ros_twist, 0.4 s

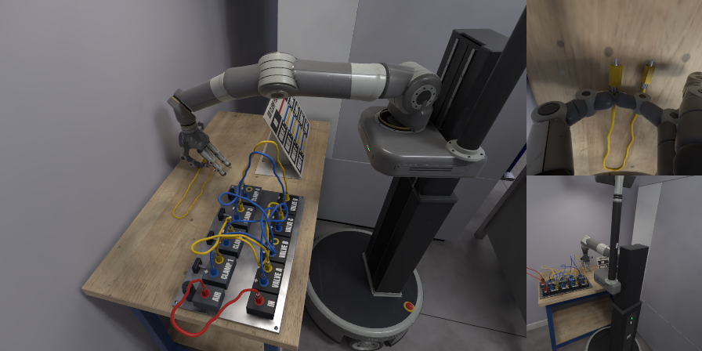R 753 -87 30, -6 1 -100, -98 17 7, 0, tips 0 -12 159, 30 107 171, 0 10 161, -30 108 170. Base. Camera 430 793 747, 6 -76 -65, -100 -6 -2

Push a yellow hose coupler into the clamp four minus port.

twist: {linear: {x: -0.002, y: 0.001, z: 0.047}, angular: {x: 0.00, y: 0.00, z: 0.00}}
gripper: {position: 0.000}
thumb: {thumb_x: 0.000, thumb_y: 0.000, thumb_z: 0.000}
index: {index_x: 0.000, index_y: -0.002, index_z: 0.000}
middle: {middle_x: 0.000, middle_y: 0.000, middle_z: 0.000}
ring: {ring_x: 0.000, ring_y: -0.008, ring_z: 0.006}
cmd_vel: {linear: {x: 0.000, y: 0.000}, angular: {z: 0.000}}
